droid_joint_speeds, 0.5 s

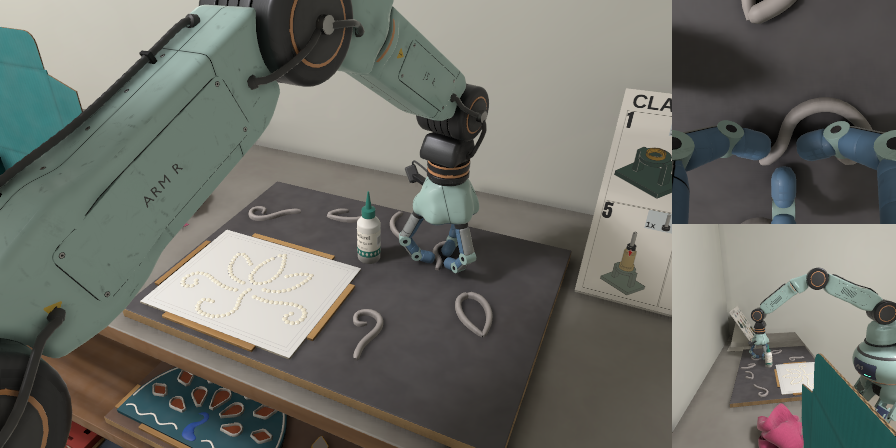R joints 26 50 69 5 53 51, 539 -281 22, -1 0 -100, 18 -98 0, 22, tips 0 -19 133, 16 9 132, -16 9 132. Torso joints 244. Base. Camera -212 -310 575, 81 21 -54, 23 -97 -4

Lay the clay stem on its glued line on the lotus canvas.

[0.00, 0.02, 0.00, 0.00, -0.01, 0.00, 0.91, 0.000, 0.009, 0.001, -0.006, -0.004, 0.001, 0.009, -0.004, 0.002, 0.000, 0.000, 0.000, 0.000]
